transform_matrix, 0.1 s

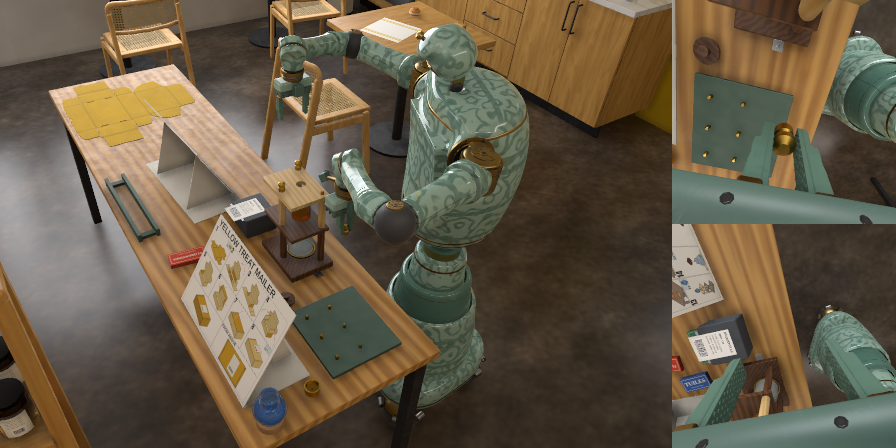R 469 -306 348, 0 0 -100, -91 -42 0, 79. L 362 149 240, -1 1 -100, -91 -42 0, 20. Base. Camera 599 1345 1292, -13 -75 -65, -99 14 4
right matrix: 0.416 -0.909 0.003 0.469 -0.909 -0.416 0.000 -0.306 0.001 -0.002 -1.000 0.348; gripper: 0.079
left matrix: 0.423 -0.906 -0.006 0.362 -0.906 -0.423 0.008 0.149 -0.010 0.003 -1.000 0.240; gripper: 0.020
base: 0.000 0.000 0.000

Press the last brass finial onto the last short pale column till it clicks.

right matrix: 0.416 -0.910 0.002 0.469 -0.910 -0.416 0.001 -0.306 0.000 -0.003 -1.000 0.348
left matrix: 0.424 -0.906 -0.005 0.379 -0.906 -0.424 0.005 0.113 -0.007 0.002 -1.000 0.278; gripper: 0.010
